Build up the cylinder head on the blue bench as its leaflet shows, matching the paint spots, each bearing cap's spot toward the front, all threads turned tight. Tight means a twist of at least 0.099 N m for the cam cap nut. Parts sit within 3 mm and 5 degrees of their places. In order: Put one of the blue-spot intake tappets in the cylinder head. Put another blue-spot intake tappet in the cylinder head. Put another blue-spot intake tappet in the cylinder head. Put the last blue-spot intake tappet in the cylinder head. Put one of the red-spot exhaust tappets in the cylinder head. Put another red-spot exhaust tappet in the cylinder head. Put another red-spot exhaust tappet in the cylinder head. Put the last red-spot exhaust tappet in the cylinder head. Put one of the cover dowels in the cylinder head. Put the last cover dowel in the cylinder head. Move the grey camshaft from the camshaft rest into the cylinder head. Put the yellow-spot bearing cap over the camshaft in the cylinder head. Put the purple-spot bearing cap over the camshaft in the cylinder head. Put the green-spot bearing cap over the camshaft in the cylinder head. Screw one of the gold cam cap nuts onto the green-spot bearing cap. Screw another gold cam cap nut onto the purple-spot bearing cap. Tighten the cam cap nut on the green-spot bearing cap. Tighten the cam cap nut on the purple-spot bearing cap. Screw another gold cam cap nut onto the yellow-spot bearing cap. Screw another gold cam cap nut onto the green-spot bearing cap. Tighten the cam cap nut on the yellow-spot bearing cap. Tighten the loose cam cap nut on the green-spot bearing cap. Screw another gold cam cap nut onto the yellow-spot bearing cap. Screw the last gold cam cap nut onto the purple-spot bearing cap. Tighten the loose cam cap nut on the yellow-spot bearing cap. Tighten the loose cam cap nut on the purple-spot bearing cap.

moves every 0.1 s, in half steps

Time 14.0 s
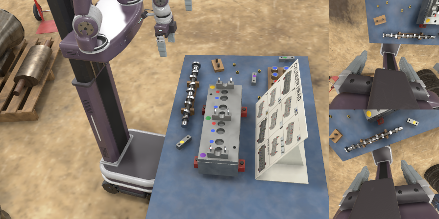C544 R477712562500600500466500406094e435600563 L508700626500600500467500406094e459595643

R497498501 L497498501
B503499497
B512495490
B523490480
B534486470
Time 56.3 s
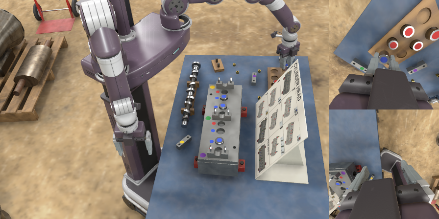C544 R445741452500600500400500507094e440616467 L614782600501600500411501454032e567674596

L446450440
L437454426
L433456421
L430458422
L432462423
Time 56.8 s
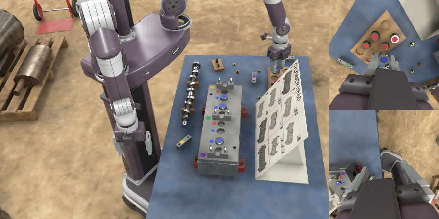C544 R445741451500600500400500507094e440616467 L597770580501600500411501454032e564652584

L433464421
L433464421
L431464420499502502500
L431466420
L433466421
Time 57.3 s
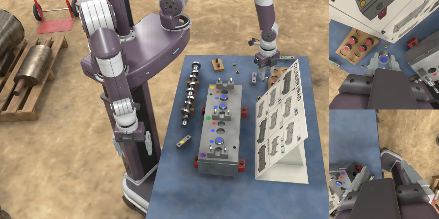C544 R445741451500600500400500507094e440616467 L579761558501600501411501455032e556638567

L433468421
L433470421
L431470420
L431470420
L433470421
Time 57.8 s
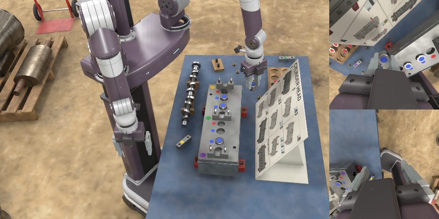C544 R444741451500600500400500507094e440616467 L561753536501600501411501455032e543629551

L433472421
L433472421
L434472420
L432472419
L432474419
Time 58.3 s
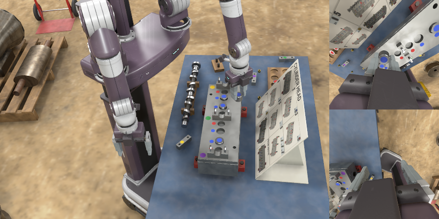C544 R444741451500600500400500507094e440616467 L542745514501600501411501455032e527624538

L432480419
L432488419
L437496423
L443502429
L454516446
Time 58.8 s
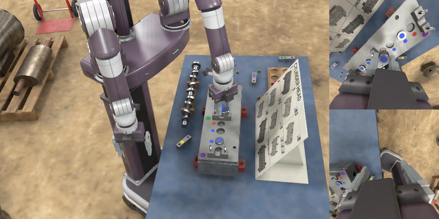C544 R444741451500600500400500507094e440616467 L525744493500600501411501455032e513626528

L470532466
L486552484
L496566495
L500556500
L502538501
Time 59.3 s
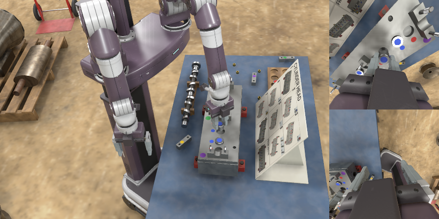C544 R444741451500600500400500507094e440616467 L523759490500600501411500455032e512638520

L501518503
hold
hold
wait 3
L501498503
hold
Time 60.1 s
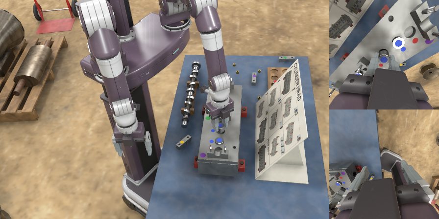C544 R444741451500600500400500507094e440616467 L523760490500600500411500455032e513640520

L502498505
hold
hold
L499498502
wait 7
L501500503
L502504501
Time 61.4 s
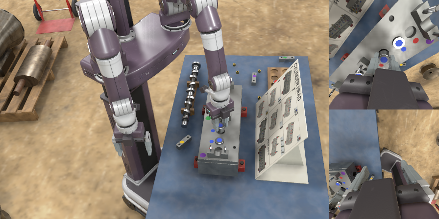C544 R444741451500600500400500507094e440616467 L523761490500600500411500455032e513640520

L502506501
L501508503
L501508503
L501508503
L501508503
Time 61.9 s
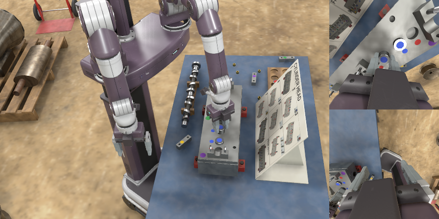C544 R444741451500600500400500507094e440616467 L523763490500600501411500455032e513642519

L499510502
L499510502
L501510503
L501506503
hold
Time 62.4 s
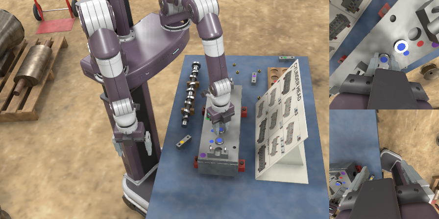C544 R444741451500600500400500507094e440616467 L523766490500600500411500455032e514645518

hold
L501502503500500500510
hold
hold
hold
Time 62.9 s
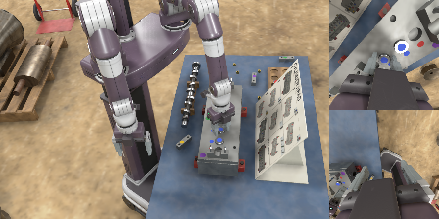C544 R444741451500600500400500507094e440616467 L523766490500600500411500455042e514645518

L498490504
L498466504
L500444504
L500430504
L502430513500500500497
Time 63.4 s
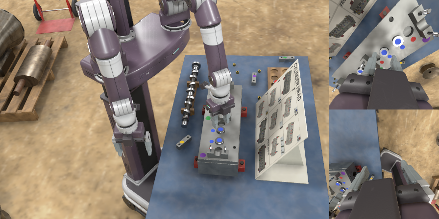C544 R444741451500600500400500507094e440616467 L523754490500600500411500455042e512636521

L508446532
L514468555500502500500
L524486578500508500500
L532498594502512501500
L538508599503514499500
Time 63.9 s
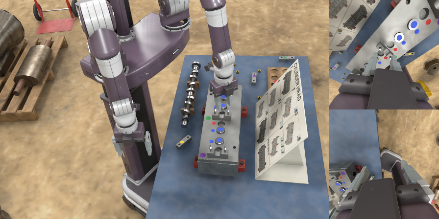C544 R444741451500600500400500507094e440616467 L530748509500600500408500461039e517626531

L541514597501516498500
L546520592500520500500
L550524590502522501500
L554526585501522498500
L560528584501522498500
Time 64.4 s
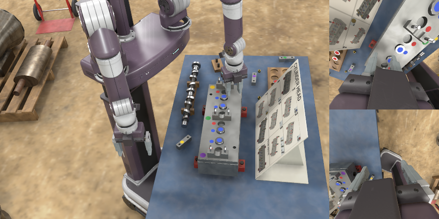C544 R444741451500600500400500507094e440616467 L543755533500600500402500480039e532628542

L563528581501524498500
L570526573500524500500
L577524568500524500500
L582526564500522500500
Re501500498 L582530559500520500500e547538561
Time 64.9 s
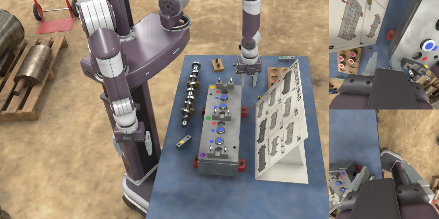C544 R445741451500600500400500507094e440616467 L560762551500600500400500500039e551635556

L585534554498520499500
L585538550499518497500
L586542548502516496500
L585546545501512498500
L580546538501508498500
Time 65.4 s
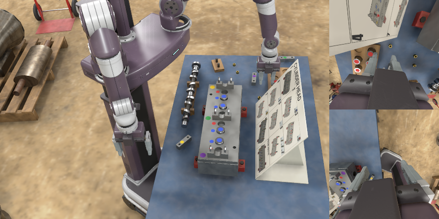C544 R445741451500600500400500507094e440616467 L585775565499600499401499516039e561650570

L570546530501506498500
L554542522
L535532514
L520520509
L509508505
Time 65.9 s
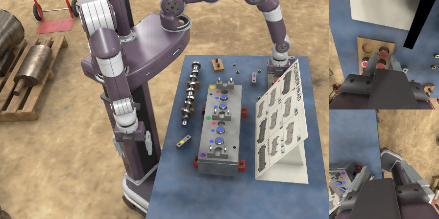C544 R445741451500600500400500507094e440616467 L596784570499600500402499518039e566663575

hold
hold
hold
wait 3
L496498498
hold
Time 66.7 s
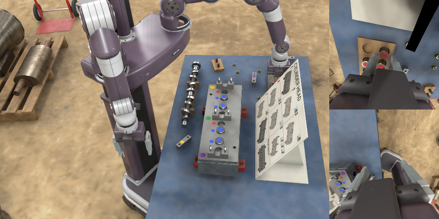C544 R445741451500600500400500507094e440616467 L596784569500600500402500518039e566664575

hold
hold
L498508499
L498518499
L498520499
L500518500
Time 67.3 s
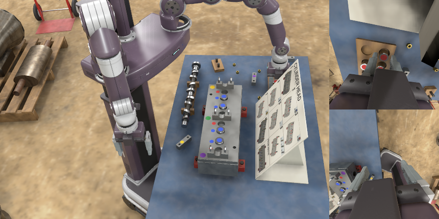C544 R445741451500600500400500507094e440616467 L596788569500600500402500518039e566667574

L497514501
L499508502
L499504502
hold
L497498501
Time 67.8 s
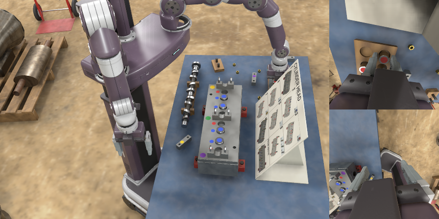C544 R445741451500600500400500507094e440616467 L597790569500600500402500518039e566670574

L497498501501500498478
hold
hold
hold
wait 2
L496472500
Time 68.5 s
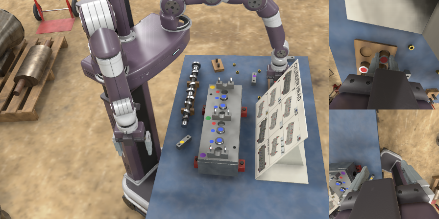C544 R445741451500600500400500507094e440616467 L596790569500600500402500518028e566669574

L492442498
L477420488
L457410479499500502500
L440414468
L430424461
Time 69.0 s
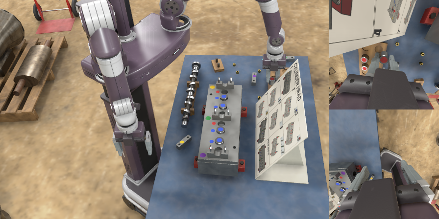C544 R445741451500600500400500507094e440616467 L588770565501600500402501518028e561648571

L422440452
L415454443
L412462440
L413464438
L416466433
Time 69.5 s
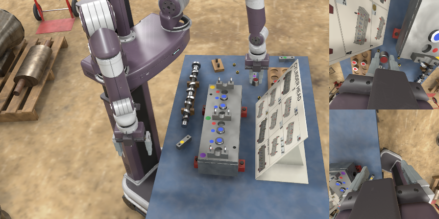C544 R445741451500600500400500507094e440616467 L566758549501600500402501518028e548633558

L419466430
L420468428
L424470426
L428468423
L430466420
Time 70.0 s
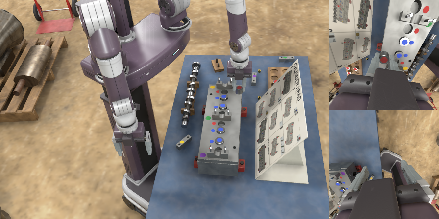C544 R444741451500600500400500507094e440616467 L545749528501600501402501518028e531624543

L430468418
L436472416
L440482416
L446494419
L460510435
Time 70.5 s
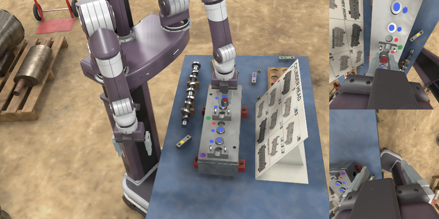C544 R444741451500600500400500507094e440616467 L529744505501600501402500518028e515623532

L472530458
L487552477
L495568493
L499558502
L499538502
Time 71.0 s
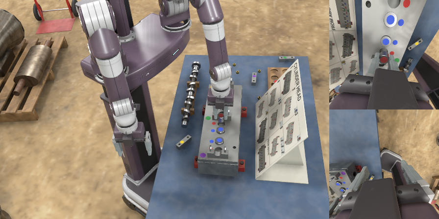C544 R444741451500600500400500507094e440616467 L525756499500600501402499518028e515635524

L499518502
hold
hold
hold
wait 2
L501498503
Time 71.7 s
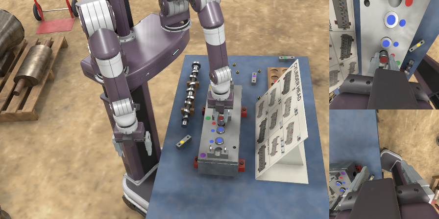C544 R444741451500600500400500507094e440616467 L525760499500600500402500518028e515637523

L503498504
hold
hold
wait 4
L498502504
L500506504
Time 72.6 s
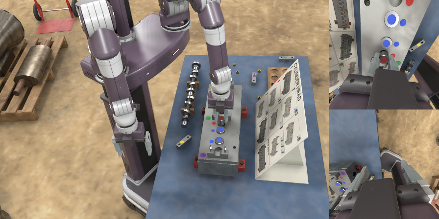C544 R444741451500600500400500507094e440616467 L525761500500600500402500518028e516637523

L500508504
L500508504
L499510502
L499510502
L500508504
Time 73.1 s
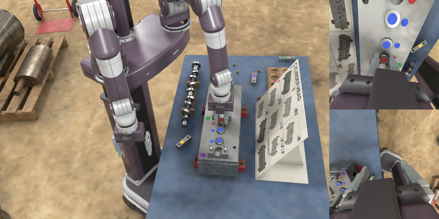C544 R444741451500600500400500507094e440616467 L525764500500600500402500518028e516640522

L500508504
L499510502
L499510502
L501506503
L501502503
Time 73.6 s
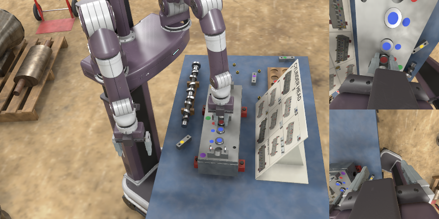C544 R444741451500600500400500507094e440616467 L525766500500600500402500518028e516642521

hold
hold
L501502503498500499510
hold
L501500503500500500500
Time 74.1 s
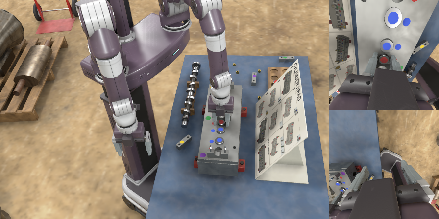C544 R444742451500600500400500507094e440616467 L525766500500600500402500518038e516642521

hold
L499488502
L498464504
L500440504
L502426505
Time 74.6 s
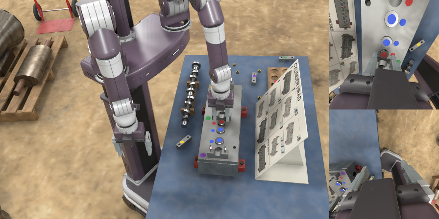C544 R444741451500600500400500507094e440616467 L525757500500600499402500518038e515636523

L509430514
L525452534
L545476551
L563494570e551488532
Re500500500 L570508580e562496533
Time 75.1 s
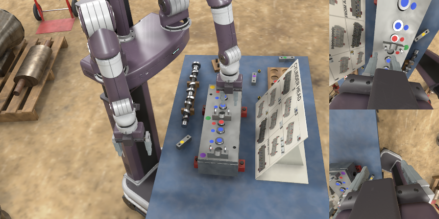C544 R444741451500600500400500507094e440616466 L536749512500600499402500518038e521626533

L573516584
L573522584
L572522581
L571524583
L572526581
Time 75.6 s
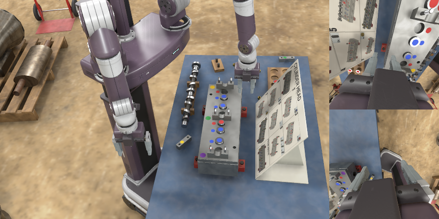C544 R444741451500600500400500507094e440616467 L556755534499600499402500518038e539629546

L572528581
L574526582
L572526581
L572528581
L570532580
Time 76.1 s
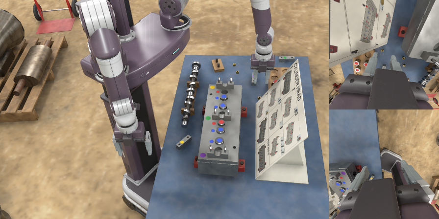C544 R445741451500600500400500507094e440616467 L575762553499600499402500518038e554638562

L568542577
L567550574
L565554573
L561554569
L554552560
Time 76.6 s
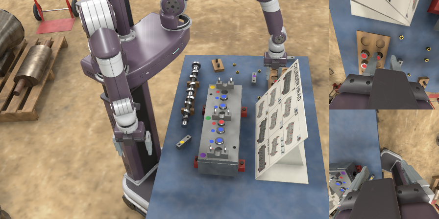C544 R445741451500600500400500507094e440616467 L594777575499600499402499518038e564654578

L542546549
L528536533
L515524519
hold
L499500502
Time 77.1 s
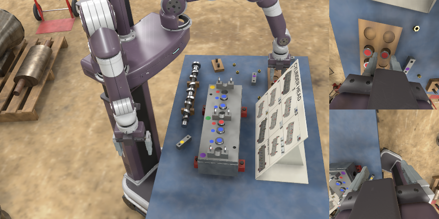C544 R445741451500600500400500507094e440616467 L600784581500600499402500518038e566665583

hold
hold
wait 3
L498498499
L496498498
hold
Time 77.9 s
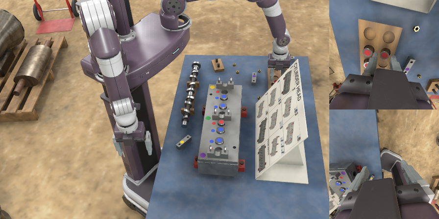C544 R445741451500600500400500507094e440616467 L600784581500600500402500518038e566665583

hold
L497508501
L496518503
L497520501
L499516502
